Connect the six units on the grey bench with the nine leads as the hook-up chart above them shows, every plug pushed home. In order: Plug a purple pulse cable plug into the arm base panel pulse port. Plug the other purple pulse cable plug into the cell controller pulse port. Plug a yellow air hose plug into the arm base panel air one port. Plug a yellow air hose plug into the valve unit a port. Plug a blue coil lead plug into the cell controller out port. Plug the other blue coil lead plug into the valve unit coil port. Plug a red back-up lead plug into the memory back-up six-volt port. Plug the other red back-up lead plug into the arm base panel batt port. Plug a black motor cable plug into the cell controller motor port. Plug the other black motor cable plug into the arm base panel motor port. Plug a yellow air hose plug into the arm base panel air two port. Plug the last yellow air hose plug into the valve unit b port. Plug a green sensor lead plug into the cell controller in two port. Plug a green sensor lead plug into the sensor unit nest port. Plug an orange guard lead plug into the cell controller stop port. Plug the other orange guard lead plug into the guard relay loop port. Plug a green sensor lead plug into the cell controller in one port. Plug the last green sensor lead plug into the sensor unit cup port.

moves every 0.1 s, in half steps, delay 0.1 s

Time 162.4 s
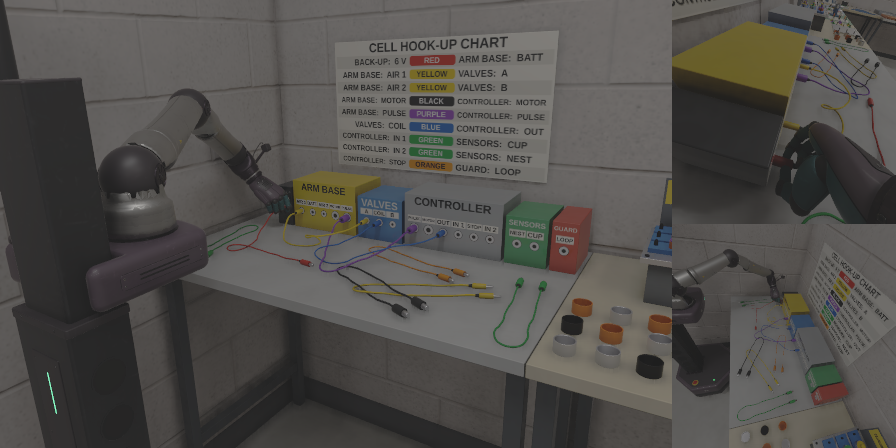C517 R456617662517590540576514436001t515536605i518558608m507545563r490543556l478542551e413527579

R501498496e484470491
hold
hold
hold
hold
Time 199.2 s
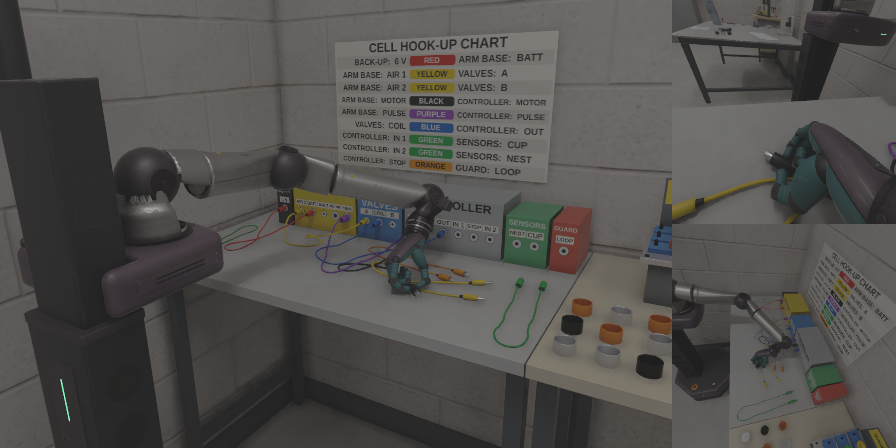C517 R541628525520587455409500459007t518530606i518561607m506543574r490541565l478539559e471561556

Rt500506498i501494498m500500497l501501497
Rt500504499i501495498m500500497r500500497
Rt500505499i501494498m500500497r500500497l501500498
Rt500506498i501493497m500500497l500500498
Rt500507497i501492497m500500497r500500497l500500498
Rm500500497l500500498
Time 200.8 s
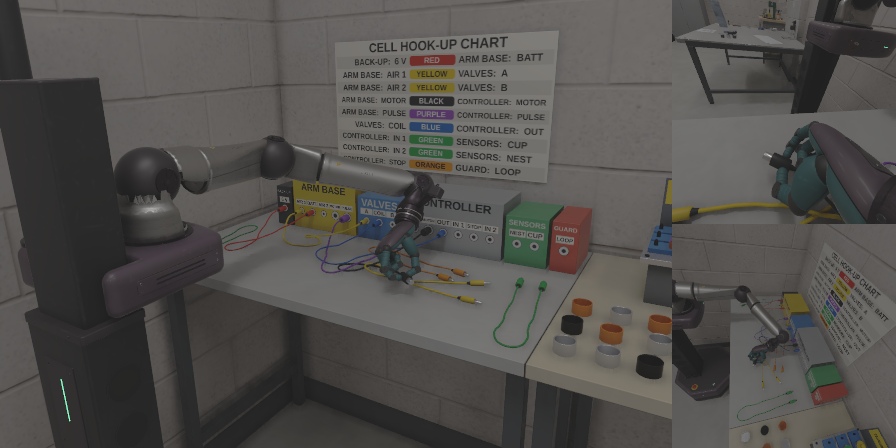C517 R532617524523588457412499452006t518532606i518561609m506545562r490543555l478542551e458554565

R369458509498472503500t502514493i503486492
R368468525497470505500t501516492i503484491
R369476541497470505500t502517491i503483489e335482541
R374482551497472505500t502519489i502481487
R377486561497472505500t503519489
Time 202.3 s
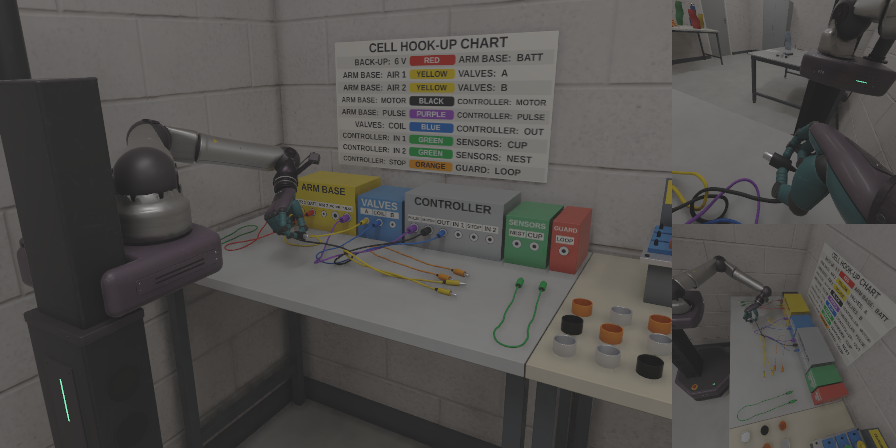C517 R475606570539587471455490411006t518532607i518560609m506546562r490543556l478542551e388544573

R562482568495456504500
R602484529496460502500e547510513
R620486498496464502500t501510495e551514514
R628488477497468501500t501512494i502488493
R624488469497472501500t502514493i503486492
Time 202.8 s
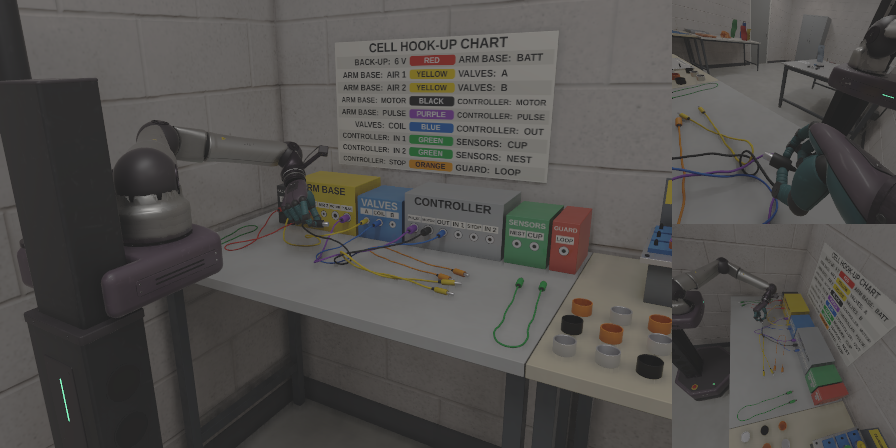C517 R492603577544587478480486403006t518532607i518561609m506546562r490543556l478542551e396546575

R608492471497476501500t501516492i503485491
R583494475498482499500t502518490i504483489
R552496485t502519489i502481488
hold
R509498494500498500500t502515492i502485491
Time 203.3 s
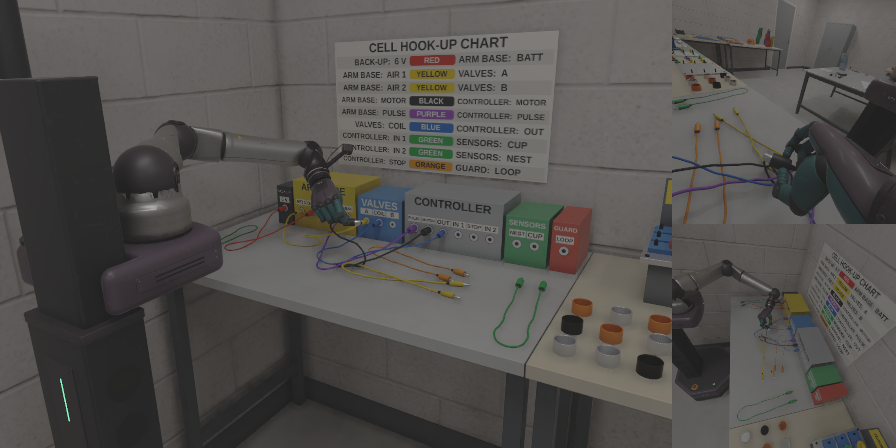C517 R507602574546587483491485402006t517532606i519561609m506546562r490543556l478542551e404546576

R502498497t502510495i501489494
Rt502509496i498490494
Rt503509496
hold
hold
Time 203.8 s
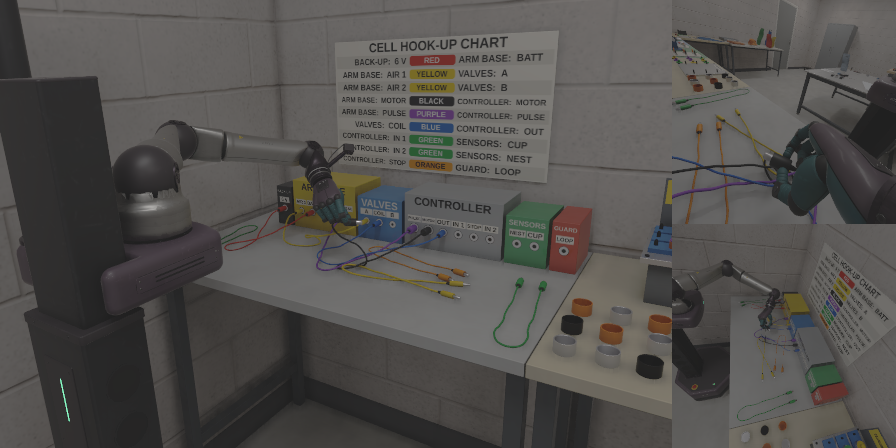C517 R508602574546587483491485402006t518532607i518561609m506546562r490543556l478542551e404546576

B499493500
B498481500
B497470500
B497470500
B498481500
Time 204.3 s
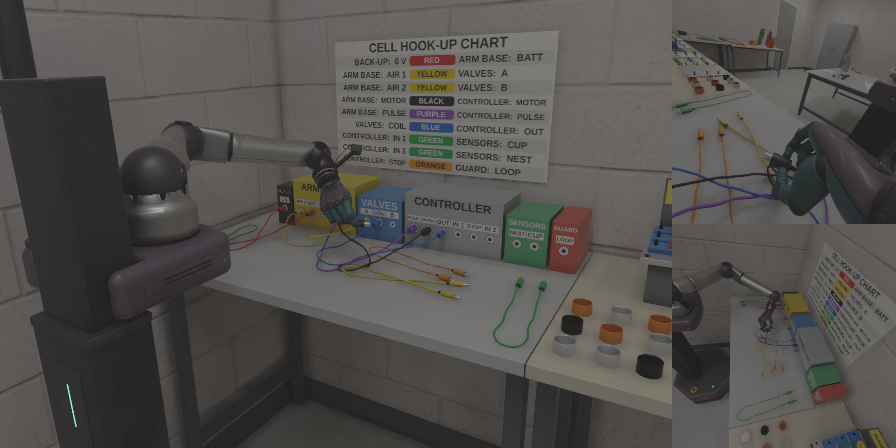C517 R516602567546587483491485402006t518532607i518561609m506546562r490543556l478542551e412546570

hold
hold
hold
hold
hold
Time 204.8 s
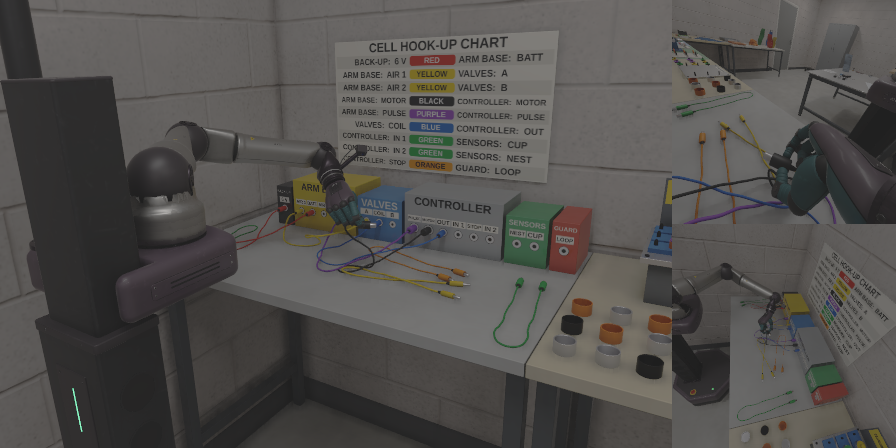C517 R516602567546587483491485402006t518532606i518561609m506546562r490543556l478542551e413546569

hold
hold
R488502521498488499500
R474504548497474501500
R456506581494456501500
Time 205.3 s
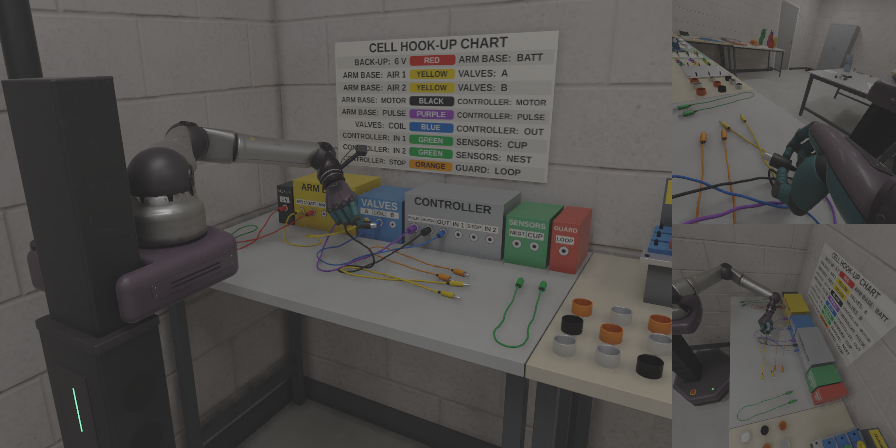C517 R515602569547587484496484401006t518532606i518561609m506546562r490543556l478542551e410546569

R445506603493444500500
R438504618491436499500
R436502624492434497500
R435500625492434497500e426516477
R435502625492432497500
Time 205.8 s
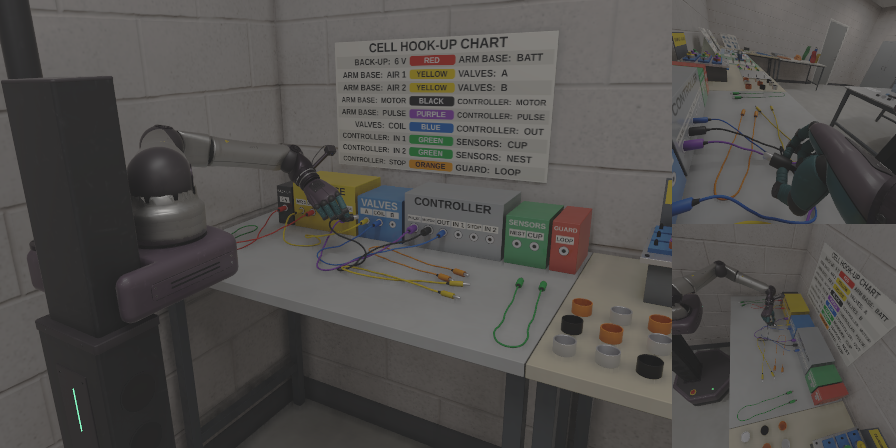C517 R504603592551586500535479409006t518532607i518561609m506546562r490543556l478542551e396548565

R435508625491430496500
R437520622492430494500
R443542614495432494500i502490495
R453560599495436494500t501510495i502489494
R474566579496452495500t501512494i503488493
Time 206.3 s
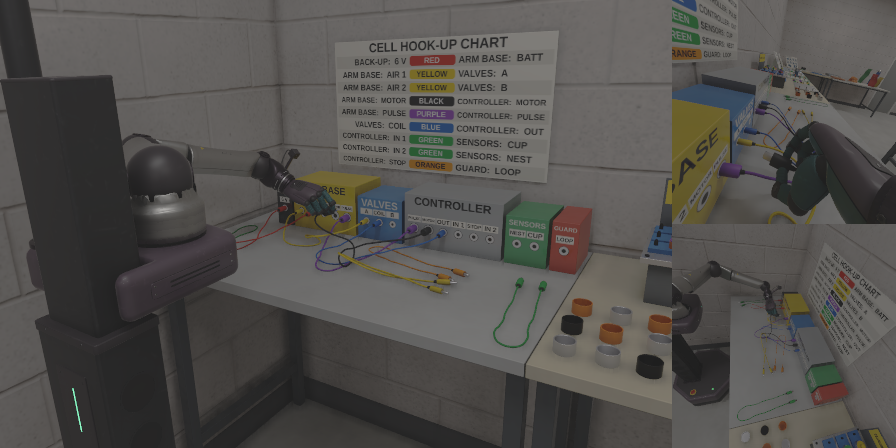C517 R492608617550585518571472435006t518532607i518561609m506546562r490543556l478542551e386553561

R492554560499468497500t501514493i503486492
R505536535t501516491i503484490
Rt502514493i501486492
Rt502510495i500490494
Rt502509496
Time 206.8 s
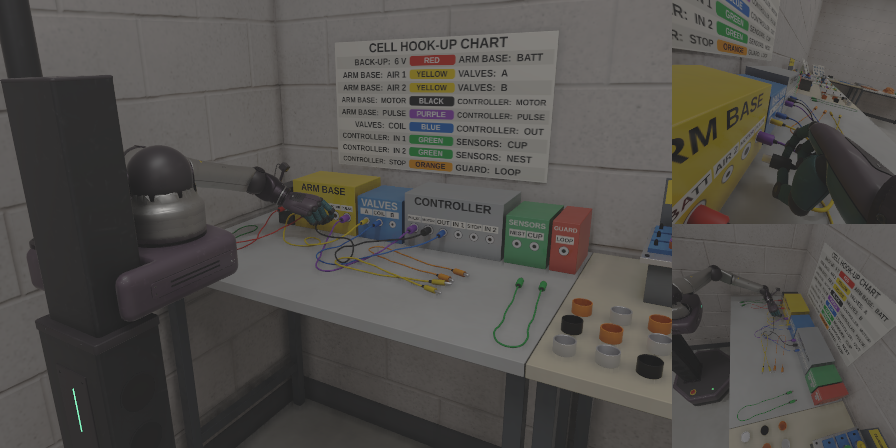C517 R491616625548584524579471446006t517532607i518561609m506546562r490543556l478542551e387558561

R501498498500500500500i502490495
hold
hold
hold
hold
hold
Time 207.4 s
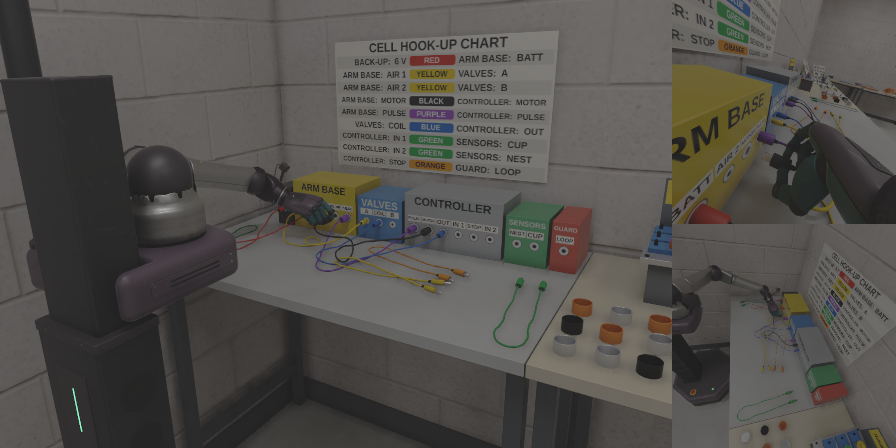C517 R491616625548584524579471446006t517532607i518561609m506546562r490543556l478542551e387558561

hold
hold
R502498497
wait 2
R507496507500496500500
R513496516500494500500
R518496523499492502500
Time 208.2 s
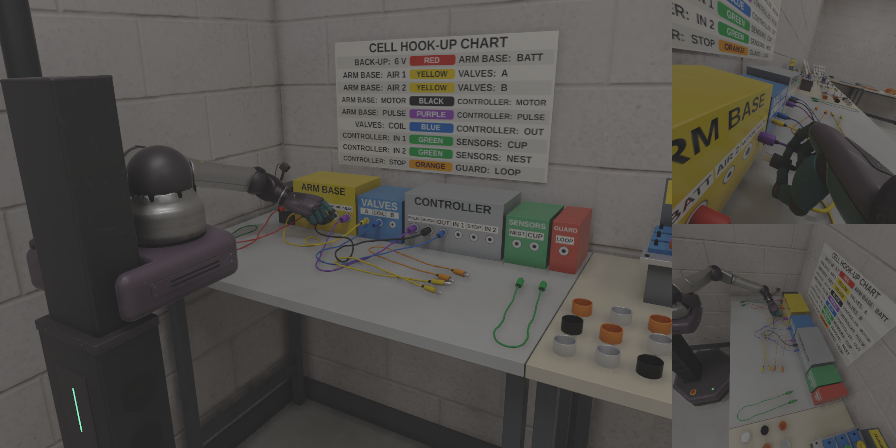C517 R492616626548584525580471447006t517532607i518561609m506546562r490543556l478542551e388558562

R518498523499492502500
R513498519
R511498512
R509498508
R505498506
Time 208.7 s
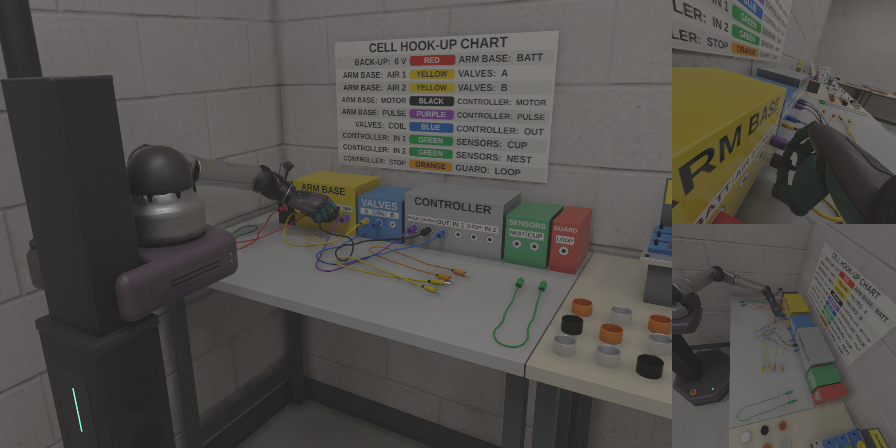C517 R495616630546585526582471450006t517532607i518561609m506546562r490543556l478542551e392558563

R505498506
R504498505
R505498506
R505498506t502511495i502488494
Rt503513493i503487492
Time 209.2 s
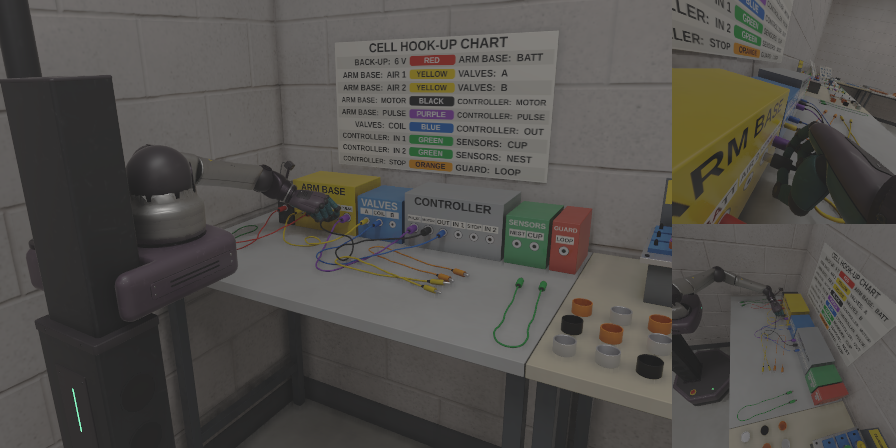C517 R495616631546585526582471450006t516532606i518561609m506546562r490543556l478542551e393558564

Rt503515492i503485491
Rt504517491i504483490
Rt504518491i503481489
Rt504519490i503481488
hold
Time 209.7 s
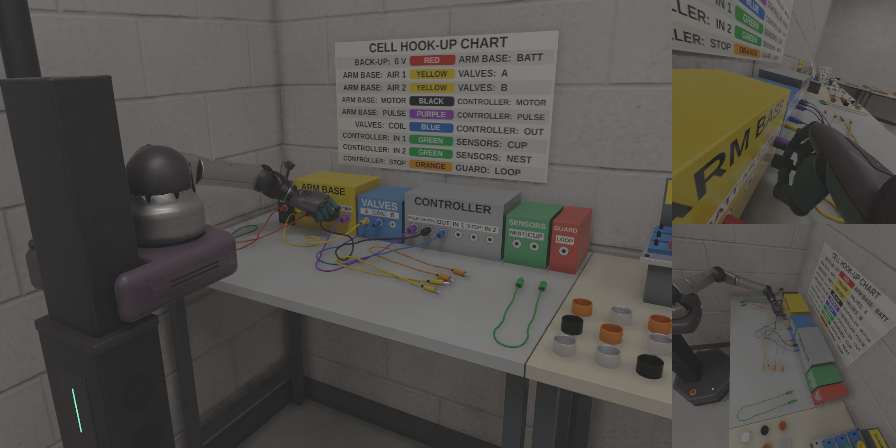C517 R495616631546585526582471450006t516532606i518561608m506546562r490543556l478542551e393558564

R503500499
R494500491
R487500481
R482500470500498500500
R481498465t504515493i502484491
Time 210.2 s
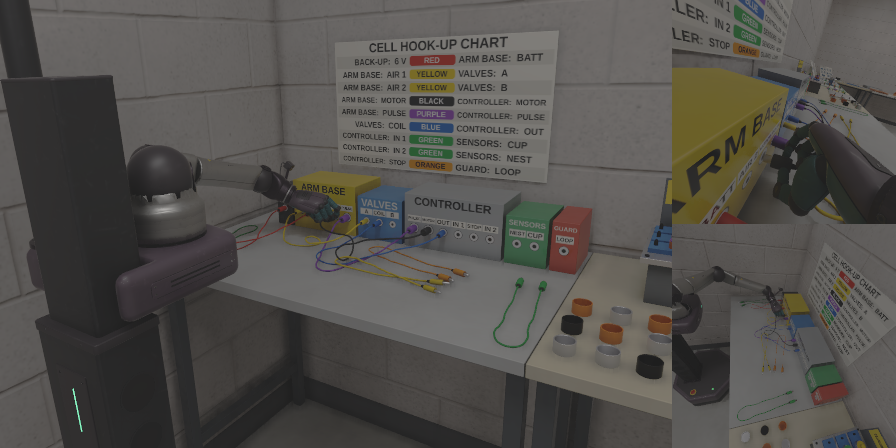C517 R494616630546585526582471451006t516533606i519561609m506546562r490543556l478542551e391558563

R485496473t504510495i501489494r500501499
Rt503509496i501490495
hold
Rr499500500
hold
